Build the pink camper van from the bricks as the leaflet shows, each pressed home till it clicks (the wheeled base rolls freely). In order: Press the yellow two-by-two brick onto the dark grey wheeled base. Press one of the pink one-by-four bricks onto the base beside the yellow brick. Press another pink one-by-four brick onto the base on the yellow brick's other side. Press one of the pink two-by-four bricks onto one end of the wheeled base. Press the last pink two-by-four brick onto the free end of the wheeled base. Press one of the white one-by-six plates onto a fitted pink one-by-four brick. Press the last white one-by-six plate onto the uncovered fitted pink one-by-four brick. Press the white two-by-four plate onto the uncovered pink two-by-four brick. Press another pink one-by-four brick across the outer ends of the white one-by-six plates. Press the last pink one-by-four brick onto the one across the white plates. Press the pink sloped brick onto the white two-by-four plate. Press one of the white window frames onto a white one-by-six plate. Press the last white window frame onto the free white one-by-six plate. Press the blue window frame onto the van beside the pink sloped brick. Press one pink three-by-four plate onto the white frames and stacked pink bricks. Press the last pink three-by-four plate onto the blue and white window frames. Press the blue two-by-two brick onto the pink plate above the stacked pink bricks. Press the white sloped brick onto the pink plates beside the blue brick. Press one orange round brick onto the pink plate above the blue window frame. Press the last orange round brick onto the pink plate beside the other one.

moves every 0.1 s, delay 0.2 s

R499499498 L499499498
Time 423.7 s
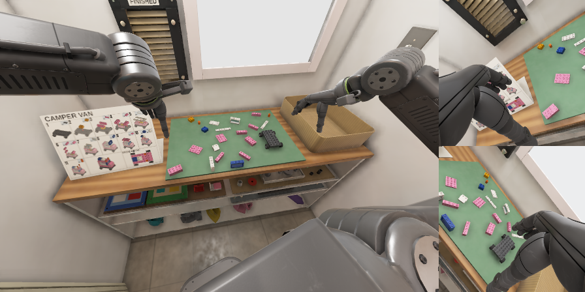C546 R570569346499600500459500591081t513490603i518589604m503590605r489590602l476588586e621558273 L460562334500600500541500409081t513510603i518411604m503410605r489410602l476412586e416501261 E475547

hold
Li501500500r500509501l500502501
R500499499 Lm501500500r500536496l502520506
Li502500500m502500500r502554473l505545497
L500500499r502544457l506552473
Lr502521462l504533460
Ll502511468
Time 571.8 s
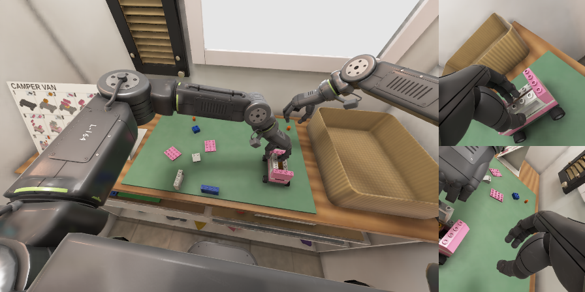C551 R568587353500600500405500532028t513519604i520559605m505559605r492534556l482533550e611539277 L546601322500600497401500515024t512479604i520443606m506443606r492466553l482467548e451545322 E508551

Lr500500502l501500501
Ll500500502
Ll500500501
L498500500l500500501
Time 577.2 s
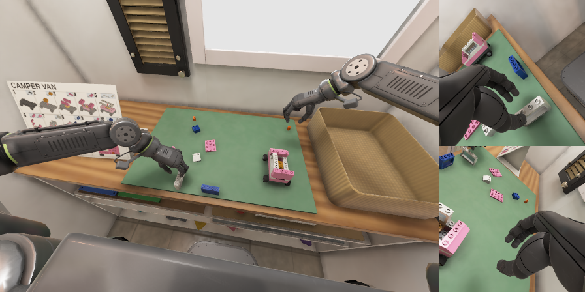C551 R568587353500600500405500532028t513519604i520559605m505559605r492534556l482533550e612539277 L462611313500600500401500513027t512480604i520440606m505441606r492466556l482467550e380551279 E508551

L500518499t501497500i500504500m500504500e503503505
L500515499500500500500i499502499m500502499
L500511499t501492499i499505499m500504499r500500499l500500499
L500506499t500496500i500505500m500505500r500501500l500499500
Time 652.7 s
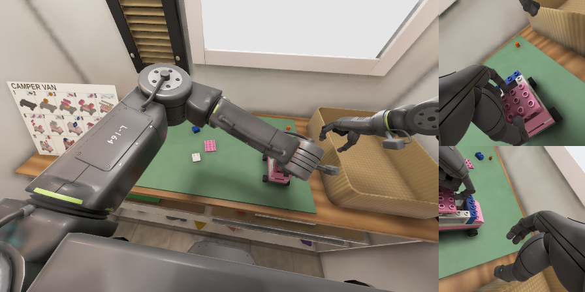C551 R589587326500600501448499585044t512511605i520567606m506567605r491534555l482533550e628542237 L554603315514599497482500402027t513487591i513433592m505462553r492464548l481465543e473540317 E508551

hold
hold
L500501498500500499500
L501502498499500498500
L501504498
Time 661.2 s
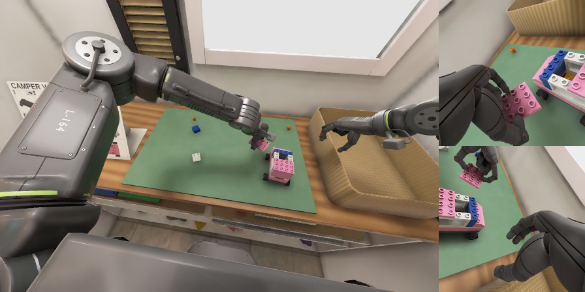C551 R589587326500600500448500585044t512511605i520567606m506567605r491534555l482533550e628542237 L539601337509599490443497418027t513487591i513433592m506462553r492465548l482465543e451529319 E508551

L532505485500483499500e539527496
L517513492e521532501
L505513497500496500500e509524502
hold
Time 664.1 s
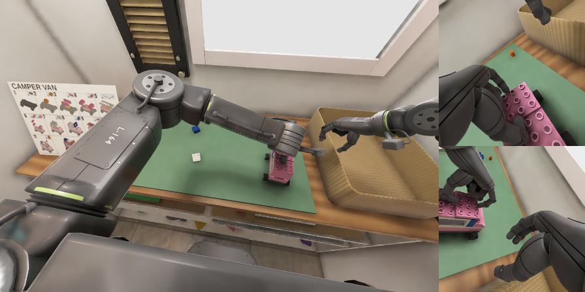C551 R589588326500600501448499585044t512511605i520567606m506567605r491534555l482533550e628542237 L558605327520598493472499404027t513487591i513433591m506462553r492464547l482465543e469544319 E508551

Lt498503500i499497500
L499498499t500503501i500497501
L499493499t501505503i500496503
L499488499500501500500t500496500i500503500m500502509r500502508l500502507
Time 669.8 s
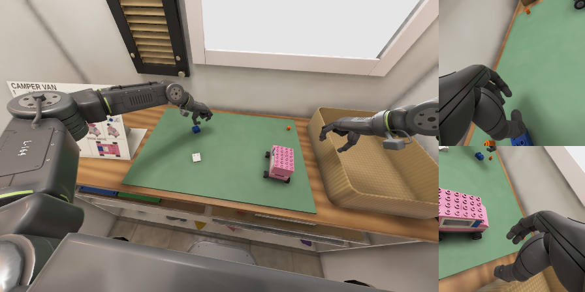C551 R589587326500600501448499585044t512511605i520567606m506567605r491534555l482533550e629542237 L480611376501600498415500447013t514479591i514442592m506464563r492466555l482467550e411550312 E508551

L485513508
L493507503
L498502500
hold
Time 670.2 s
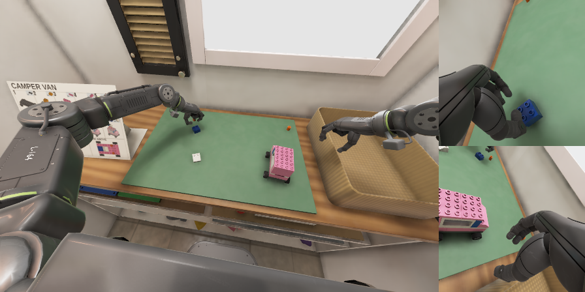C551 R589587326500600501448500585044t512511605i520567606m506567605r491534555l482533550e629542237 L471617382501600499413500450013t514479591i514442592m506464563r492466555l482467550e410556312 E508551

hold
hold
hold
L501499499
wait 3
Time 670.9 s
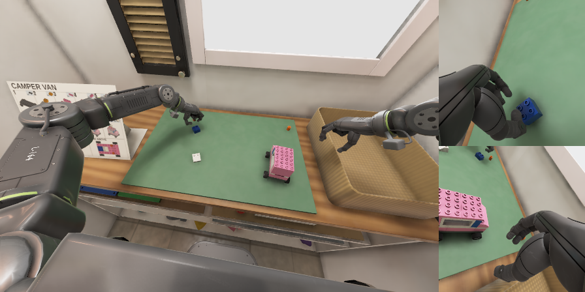C551 R589587326500600501448500585044t512511605i520567606m506567605r491534555l482533550e629542237 L471617382500600500413500450013t514479591i514442592m506464563r492466555l482467550e410556312 E508551

hold
Lt501502503i500497505m499500503
Lt501510511i500487512m499496519
Lt500522514i501476513m499477536
Lt499527509i503474506m500456537
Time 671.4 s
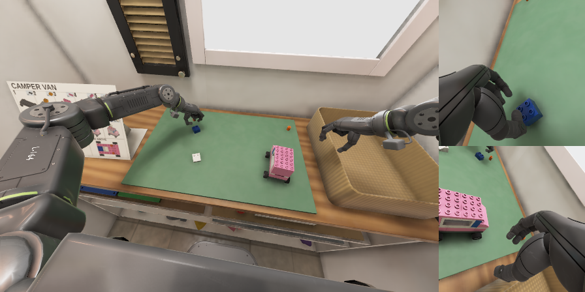C551 R589587326500600501448500585044t512511605i520567606m506567605r491534555l482533550e629542237 L471617382500600500413500450015t514480592i514440595m505464565r492466555l482467550e410556312 E508551

Lt498522502i505485501m499453523
Li505492499m502469507
Lm501484500
hold
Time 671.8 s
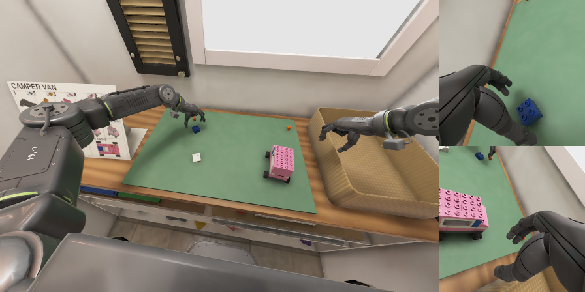C551 R589587326500600501448500585044t512511605i520567606m506567605r491534555l482533550e629542237 L471617382500600500413500450078t513507604i518413605m504420606r492466555l482467550e410556312 E508551

hold
L499500499t500493501i500503501m500503500
L499502499t500487501i500508501m500509500
L499503499t500485501i500511501m500512500
L500504499t500487500i500512500m500512500e503499502
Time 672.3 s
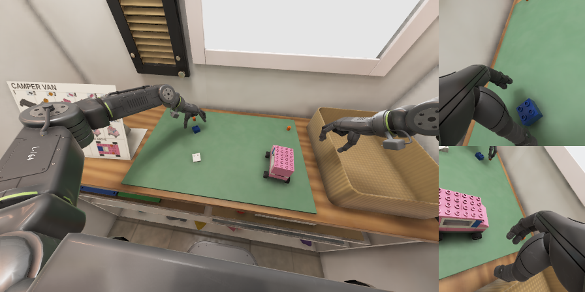C551 R589587326500600501448500585044t512511605i520567606m506567605r491534555l482533550e629542237 L471617382500600500413500450081t513509604i520411604m505411605r492466555l482467550e410556312 E508551

L500504499t500494500i500511500m500512500
L500504499501499500500i500506500m500507500
L499504499t500484499i500505500m500506499
L499504499t500496500i500501500m500502500
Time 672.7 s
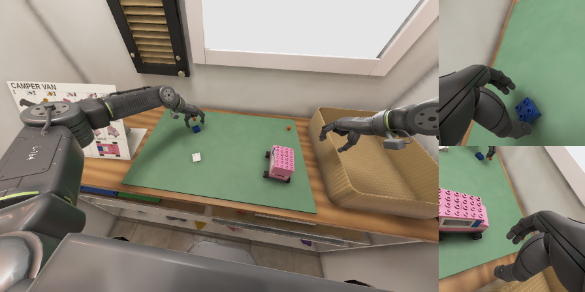C551 R589587326500600501448500585044t512511605i520567606m506567605r491534555l482533550e629542237 L471618382500600500413500450055t513493604i520426605m505426605r492466555l482467550e411556312 E508551

L499504499t500495500i500502500m500503500
L500505499t500505500i500503500
L500509499
L500513499t500498500m500502500
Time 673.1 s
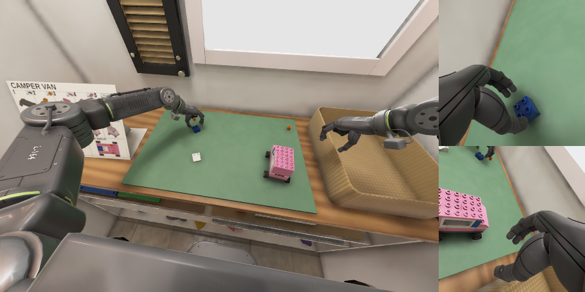C551 R589587326500600501448499585044t512511605i520567606m506567605r491534555l482533550e629542237 L471620382500600500414500449043t513486604i520430606m505431605r492466555l482467550e411556312 E508551

L499513499t500496500i500505500m500505500
L499511499
L499506499t500496500i500505500m500505500
Lt500496500i500505500m500505500
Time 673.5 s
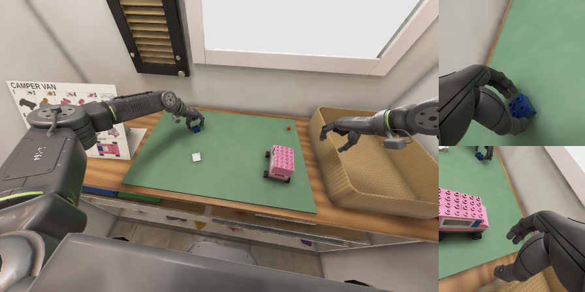C551 R589587326500600501448500585044t512511605i520567606m506567605r491534555l482533550e629542237 L471624382500600500414500450040t513486604i520433606m505434605r492466555l482467550e412559312 E508551

Li500506500m500505500
Lt500496500i500506500m500505500
Lt499500500i500501500m501500500
Lt501483496i499508498m500507498r500500499l500500499
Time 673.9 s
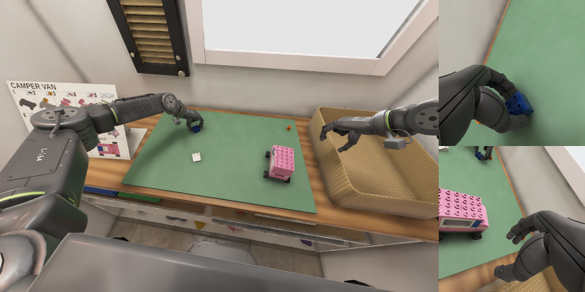C551 R589587326500600501448500585044t512511605i520567606m506567605r491534555l482533550e629542237 L471625382500600500414500450030t513482605i520440606m505440605r492466555l482467550e412560312 E508551

Lt503466487i498516495m500515494r500500498l500500498
L500498498t506456477i497523491m499521490
L504492495500501500500t506458478r500500498l501500498
L510485491500503500500t506458477i498525490m498523489r500500498l501499498
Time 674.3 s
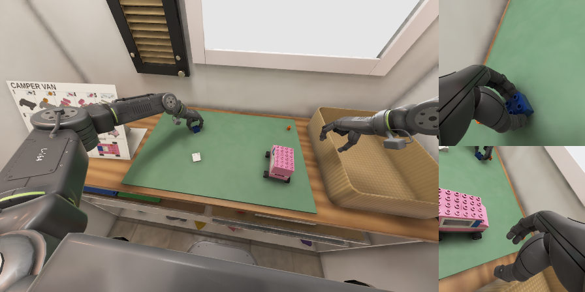C551 R589587326500600501448500585044t512511605i520567606m506567605r491534555l482533550e629542237 L471625382500600500414500450026t513480604i520441606m505441605r492466554l482467549e412560312 E508551

L520478483500506500500r500500498
L530474475500508500500r500500498l500500498
L540472467500511500500e503482503
L547472462500513500500t502457476r500500498l500500498e509481506
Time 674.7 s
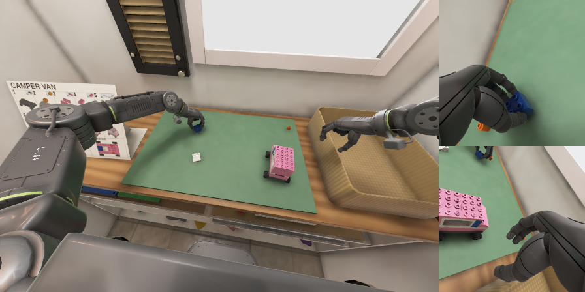C551 R589587326500600501448500585044t512511605i520567606m506567605r491534555l482533550e629542237 L474621380500600500412500452025t515480604i521442605m499443605r492466552l483466546e411557312 E508551

L551473459500514500500
L552475457500515500500r500500498l500499498
L552478457499515500500
Re499499502 L553478457499515500500e524488511
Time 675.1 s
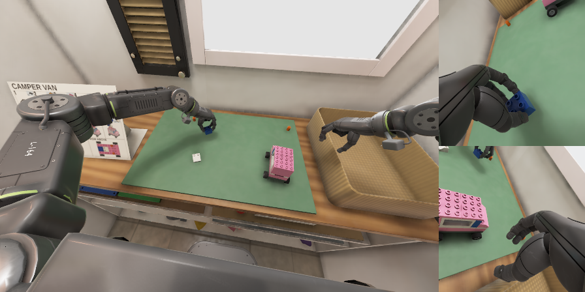C551 R589588326500600500448500585044t512511605i520567606m506567605r491534555l482533550e629542237 L489613368500600501406500465025t516480605i523442605m498443604r492466550l482466544e413552313 E508551

L553479456499515500500t501457476i494525490m506522489r500499499l500499499e527488511
L554480456500515499500e531487511
L553481456500515499500
L553482456500515499500
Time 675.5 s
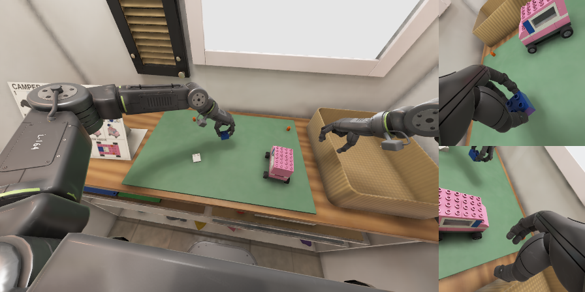C551 R589588326500600500448500585044t512511605i520567606m506567605r491534555l482533550e629541237 L508605353499600500402499482025t515480605i522442605m499443604r492466548l482465543e420547317 E508551

L553483456500515500500t502457477r500499499
L554485456499515500500e546494508
L554487456499515500500e549494506
L553489456500515499500
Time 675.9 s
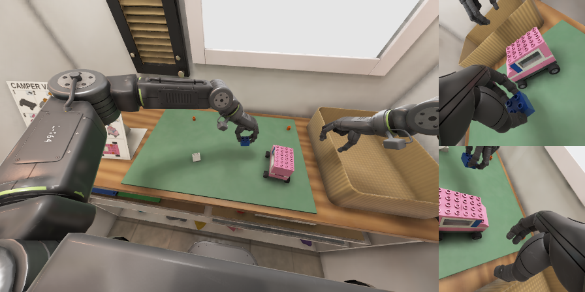C551 R589587326500600501448500585044t512511605i520567606m506567605r491534555l482533550e628541237 L526599339500600501400500500025t513480604i522443605m500443605r492465547l482465543e432543320 E508551

L549492459500514499500
L543497464500512499500
L532503472500509499500
L523507480500507499500
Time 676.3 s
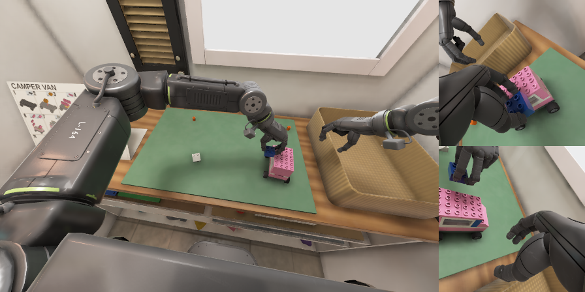C551 R589587326500600501448500585044t512511605i520567606m506567605r491534555l482533550e628541237 L545595324499600500402499517025t513480604i522443605m500442605r492465547l482465542e449542322 E508551

L512507488
hold
hold
Lt502457476i495525489r499499500
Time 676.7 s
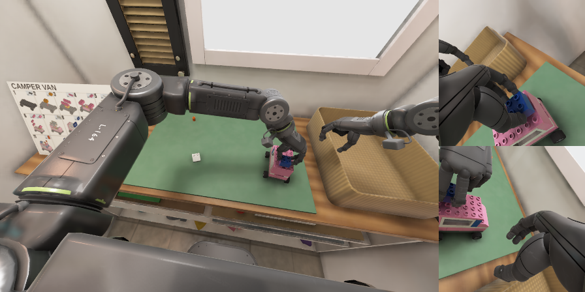C551 R589587326500600501448500585044t512511605i520567606m506567605r491534555l482533550e628541237 L554597316500600500404500527025t513480604i522443605m500442605r492465547l482465542e459544321 E508551

hold
hold
hold
hold
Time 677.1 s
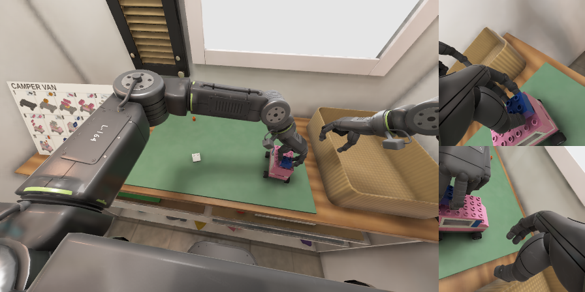C551 R589587326500600501448499585044t512511605i520567606m506567605r491534555l482533550e628541237 L555597316500600500404500527025t509481604i524445605m501442605r491464547l482465542e459544321 E508551

L498499499t512456477i493521490m502525487
hold
Lt515456476i495520491m501524488
Lt518456477i500518493m497517493
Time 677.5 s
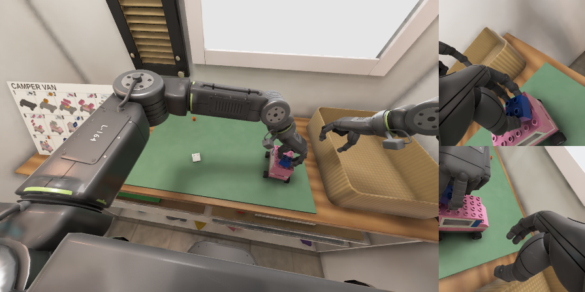C551 R589587326500600501448499585044t512511605i520567606m506567605r491534555l482533550e628541237 L555597316500600500404500527024t503481603i522447604m504441605r491464547l482465542e459544321 E508551

Lt519456477i501517493m498519492
Li501520492m501521490
Lt512456476i498523490m498520491
L499500499499499500500
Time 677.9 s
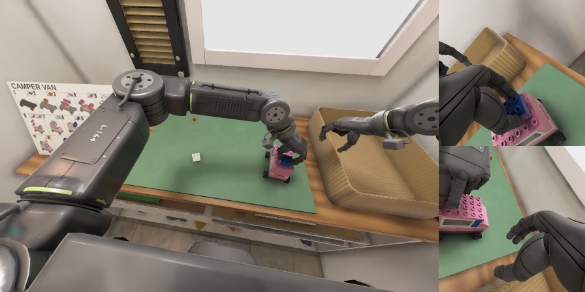C551 R589587326500600501448499585044t512511605i520567606m506567605r491534555l482533550e628541237 L554597316500600500404500527025t508480604i518444605m506442605r491464547l482465542e459544321 E508551

L499501499496497501500t506457476i503523492m501520490
L499502499493495501500e503503500
L500502499492493502500t499457477
L500503500493494501500t498458477i503525491m505519490
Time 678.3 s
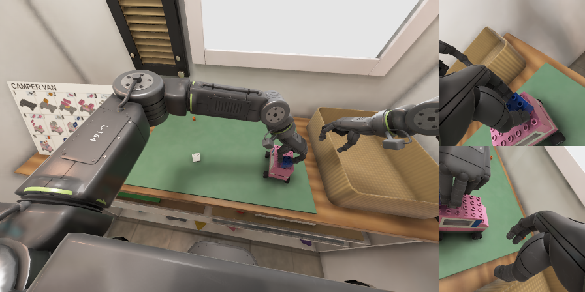C551 R589587326500600501448499585044t512511605i520567606m506567605r491534555l482533550e628541237 L554597316500600499403500526024t518480604i512442605m503445604r491464547l482465542e459545321 E508551

L499503499t497458477i502526490
L499503499
L499503499
L499503499t496458477
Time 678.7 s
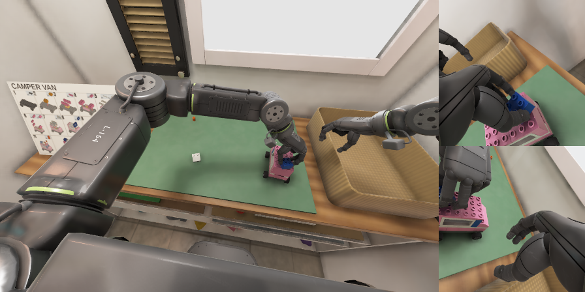C551 R589587326500600501448499585044t512511605i520567606m506567605r491534555l482533550e628541237 L555599316498600490402500519023t519479604i516441606m499446604r491464547l482465542e459546321 E508551

hold
hold
Lt496458477m505520490
L499500499t493463482i504521493m506517492
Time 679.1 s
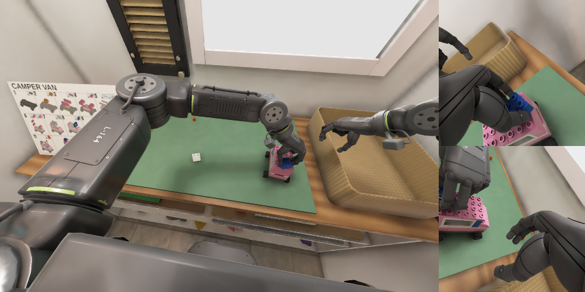C551 R589587326500600501448499585044t512511605i520567606m506567605r491534555l482533550e628541237 L555599316499600490402501519023t517480604i514441605m499446604r491464547l482465542e459546322 E508551

L499497499t492466485i504518494m504514494
L499494499502501500500t496469488i501514496m500510497
L499493500504503500500t508473492i498510497m498510497
L498494501507505499500t516477495i498507497m498514495
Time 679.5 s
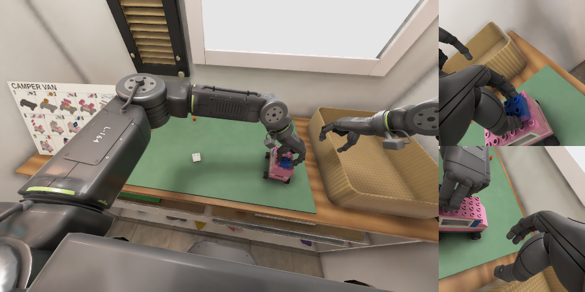C551 R589587326500600501448500585044t512511605i520567606m506567605r491534555l482533550e628541237 L555599316499599490402501519023t500480602i519447605m508442605r491464547l482465542e459546321 E508551

L498496501508507499500t519479496i499508497
L498497501507506499500t518479495i499508497m498514495
Lm499513495
Lt508477494m499511496
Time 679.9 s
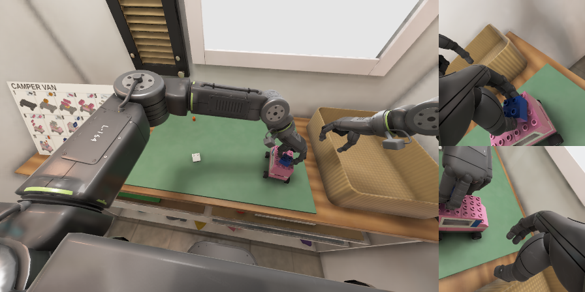C551 R589587326500600501448499585044t512511605i520567606m506567605r491534555l482533550e628541237 L554597317499600497403500524024t501480603i519445605m507441605r491464547l482465542e459545321 E508551

hold
Lm499510497
hold
L499500499t505477494m499510497
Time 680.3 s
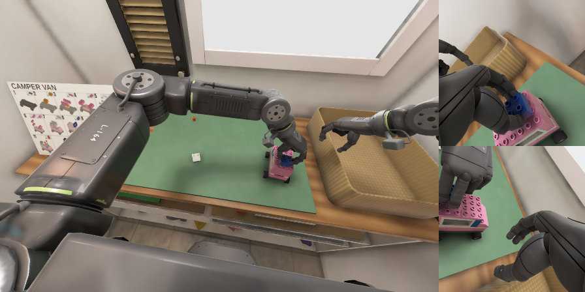C551 R589587326500600501448499585044t512511605i520567606m506567605r491534555l482533550e628541237 L554597317499600500404499527026t510481604i519443605m507442605r491464547l482465542e459544321 E508551

L499502498498497499500
L499504497497494498500
L499505497497494498500
L499504497
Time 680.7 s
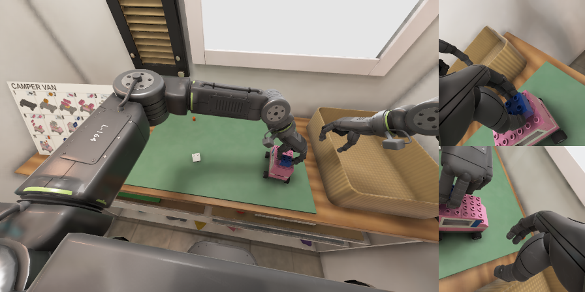C551 R589587326500600501448499585044t512511605i520567606m506567605r491534555l482533550e628541237 L554597317500600500403500526026t511481605i519443605m506442605r491464547l482465542e459544321 E508551

L499504499
L499504499
hold
hold
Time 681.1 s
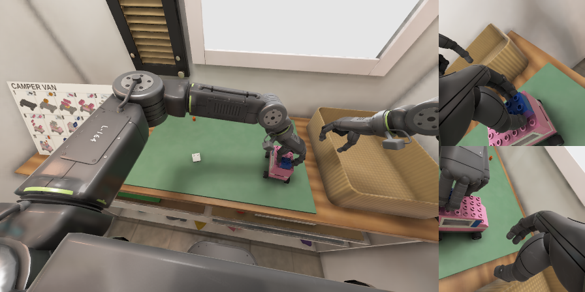C551 R589587326500600501448499585044t512511605i520567606m506567605r491534555l482533550e628541237 L555599316501600497402502521026t512482605i519443605m506443605r491464547l482465542e458545321 E508551

Lt504477493m499509497
hold
hold
L499499499
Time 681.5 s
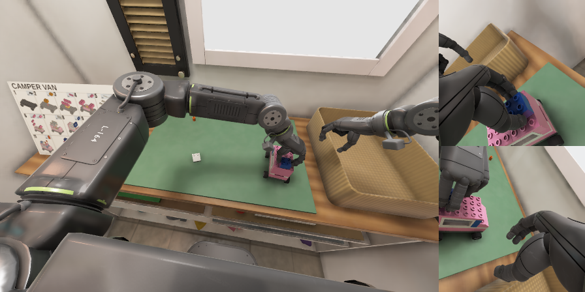C551 R589587326500600501448499585044t512511605i520567606m506567605r491534555l482533550e628541237 L555599316501600497402502521026t512482605i519443605m506443605r491464547l482465542e458546322 E508551

L499497499
L499497499500502500500
L500497500499505500500
hold
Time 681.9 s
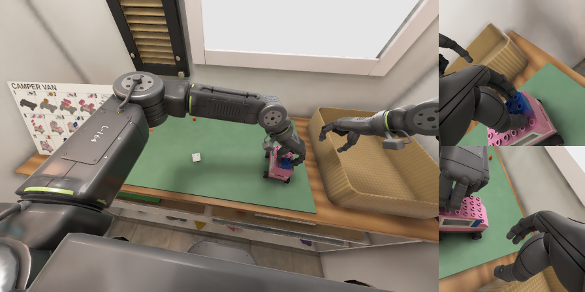C551 R589587326500600501448500585044t512511605i520567606m506567605r491534555l482533550e628541237 L555599316501600497402502521026t513481605i519443605m506443605r491464547l482465542e458545322 E508551

L499500500
L499501499500501501500
L499502499
L499503499e502497499
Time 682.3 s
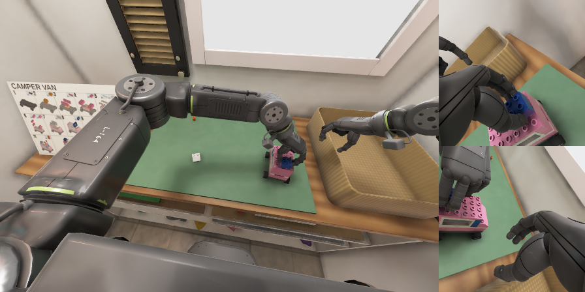C551 R589587326500600501448499585044t512511605i520567606m506567605r491534555l482533550e628541237 L555599316501600496403502525026t513481605i519442605m506443605r491464547l482465542e459547321 E508551

L499503499e501499500
Re500501502
L499502499
hold
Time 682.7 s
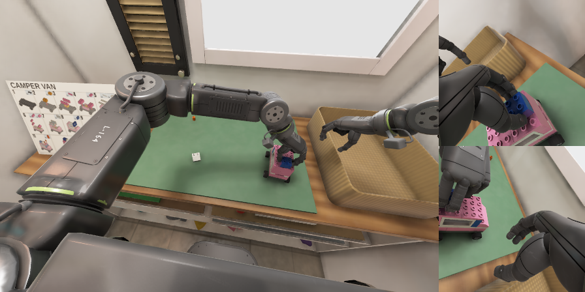C551 R589587326500600501448499585044t512511605i520567606m506567605r491534555l482533550e628541237 L555598317500600496403501525026t513481605i519443605m506443605r491464547l482465542e459545321 E508551

hold
hold
hold
Lt505473491i499513497m499511496
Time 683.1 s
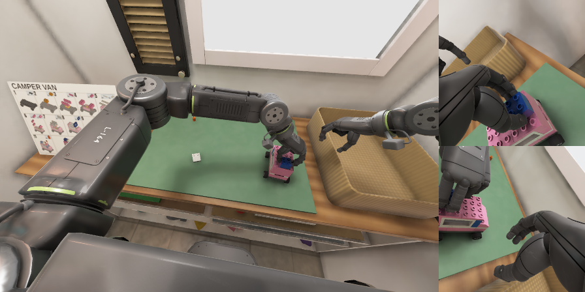C551 R589587326500600501448499585044t512511605i520567606m506567605r491534555l482533550e628542237 L555599317500600496403501525026t513481605i519443605m506443605r491464547l482465542e459547322 E508551

Lt505467487i499516495m499514494
L499506499t505466486i498517495
L499510499m499515494
L499513498i498517494
L499515498
L499515499t504467487
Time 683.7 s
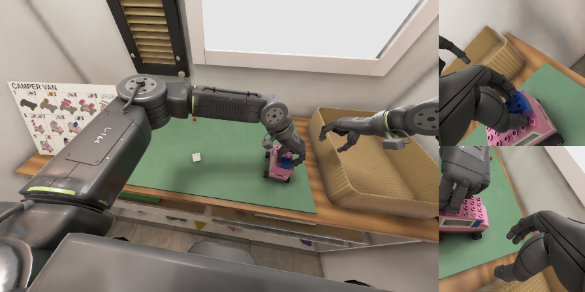C551 R589587326500600501448499585044t512511605i520567606m506567605r491534555l482533550e629542237 L555600317500600496403501525025t513481604i519443605m506443605r491464547l482465542e460547322 E508551

hold
hold
hold
hold
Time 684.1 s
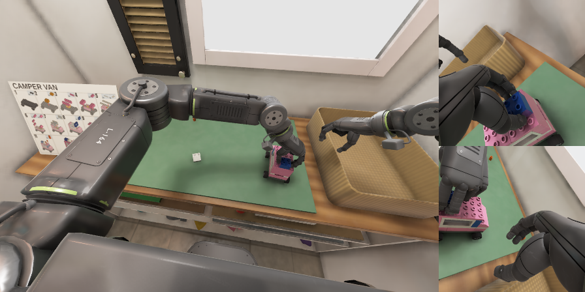C551 R589587326500600501448499585044t512511605i520567606m506567605r491534555l482533550e629542238 L555601317501600496403502525025t512482604i519444605m505444604r491464547l482465542e460548322 E508551

L499507499t502482496i499508498m500507498
L499504500t500499500i500501500m500501500
L499501500t500501500i500499500m500499500
L498500499t500502500i500498500m500499500
